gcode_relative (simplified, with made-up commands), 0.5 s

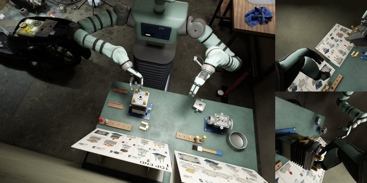R 537 -22 201, 83 14 -54, -17 99 -1, 12, tips 13 22 105, 13 57 105, 6 37 62. L 508 259 242, 41 -13 -90, -86 26 -43, 37, tips 12 -14 105, 17 -64 105, 4 -64 106. Base. Camera 933 93 969, -45 -12 -89, -24 97 -1

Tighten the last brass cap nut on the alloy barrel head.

T1 G91 G1 X0.4 Y1.2 Z0.7 A0.4 B-0.1 C0.9 S12.1
T2 G91 G1 X0.0 Y0.0 Z0.0 A0.0 B0.0 C0.0 S37.1
